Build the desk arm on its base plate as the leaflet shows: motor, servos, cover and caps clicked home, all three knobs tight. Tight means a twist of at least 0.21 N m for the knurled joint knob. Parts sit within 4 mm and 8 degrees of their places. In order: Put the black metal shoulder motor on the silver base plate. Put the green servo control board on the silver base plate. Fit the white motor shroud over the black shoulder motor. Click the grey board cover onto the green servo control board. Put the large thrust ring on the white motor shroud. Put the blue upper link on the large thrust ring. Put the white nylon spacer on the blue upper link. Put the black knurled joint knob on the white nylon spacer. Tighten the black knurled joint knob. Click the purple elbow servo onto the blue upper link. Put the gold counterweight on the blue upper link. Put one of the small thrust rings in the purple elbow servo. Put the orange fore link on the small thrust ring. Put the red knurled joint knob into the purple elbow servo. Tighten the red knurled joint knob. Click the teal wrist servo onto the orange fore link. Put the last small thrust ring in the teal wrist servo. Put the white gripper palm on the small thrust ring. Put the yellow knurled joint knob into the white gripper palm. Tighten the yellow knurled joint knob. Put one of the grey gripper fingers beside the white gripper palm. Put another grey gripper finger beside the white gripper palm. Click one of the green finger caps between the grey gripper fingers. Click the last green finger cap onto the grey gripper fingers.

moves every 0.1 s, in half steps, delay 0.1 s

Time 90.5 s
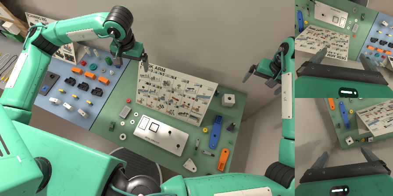C564 R591658336500600499412500547110e579632249 L462637352499600501404499528110e375611368

B500500560
B500500557
B500500546
B500500530
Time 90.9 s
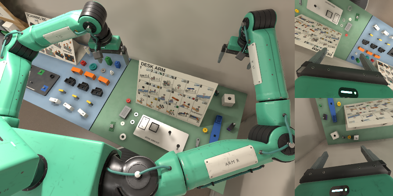C564 R572657364501600499405501533110e574631275 L442637359500600500401500513110e354611360

hold
hold
hold
hold
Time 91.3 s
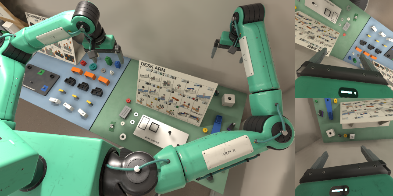C564 R570658366500600499405501531110e574631278 L441637359499600500401499511110e352611359

hold
R498512494500512500466 L496498498
R501530486498526500500
R503550480496542502500
